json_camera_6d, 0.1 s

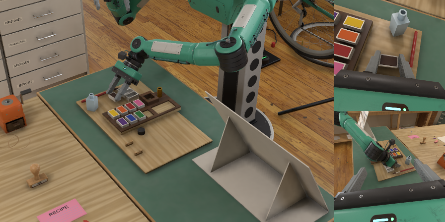R -211 -409 2045, 24 80 -55, -93 3 -36, 110. L -201 -63 1973, -52 85 4, -68 -44 59, 41. Camera 1975, 0 -80 -60
{"right": {"position": [-0.211, -0.409, 2.045], "rotation": [0.276, -0.599, -0.751, -0.931, 0.028, -0.364], "gripper": 0.110}, "left": {"position": [-0.201, -0.063, 1.973], "rotation": [-0.516, -0.283, -0.808, -0.678, -0.442, 0.588], "gripper": 0.041}}

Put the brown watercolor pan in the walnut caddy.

{"right": {"position": [-0.211, -0.409, 2.045], "rotation": [0.277, -0.600, -0.751, -0.931, 0.027, -0.365], "gripper": 0.110}, "left": {"position": [-0.192, -0.076, 1.953], "rotation": [-0.519, -0.273, -0.810, -0.675, -0.450, 0.585], "gripper": 0.032}}
